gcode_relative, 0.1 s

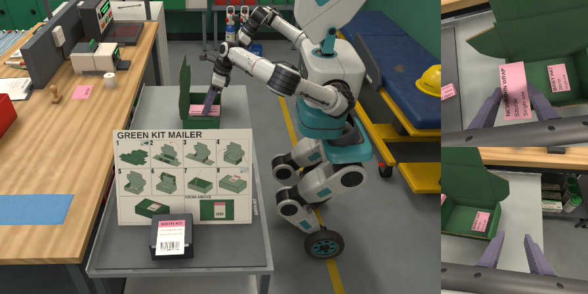R 473 -166 979, 57 9 -82, 2 -100 -9, 45. L 542 134 926, 36 4 -93, 0 -100 -4, 59. Base. Camera 442 1328 1691, 3 -78 -63, -100 -3 0

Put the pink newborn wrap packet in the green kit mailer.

T2 G91 G1 X6.7 Y-20.4 Z-6.9 A-0.9 B0.0 C-0.3 S56.8
